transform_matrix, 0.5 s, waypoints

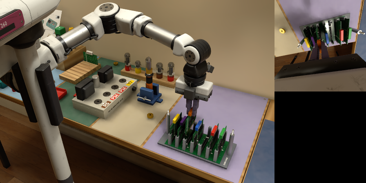R 397 -518 146, 0 0 -100, -25 -97 0, 9. Base. Camera -398 -576 751, 80 25 -55, 27 -96 -4
matrix: 0.967 -0.254 0.000 0.397 -0.254 -0.967 0.003 -0.518 0.000 -0.003 -1.000 0.146; gripper: 0.009
base: 0.000 0.000 0.000

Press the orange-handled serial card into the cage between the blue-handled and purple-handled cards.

matrix: 0.969 -0.246 0.001 0.397 -0.246 -0.969 0.002 -0.518 0.000 -0.002 -1.000 0.104; gripper: 0.000
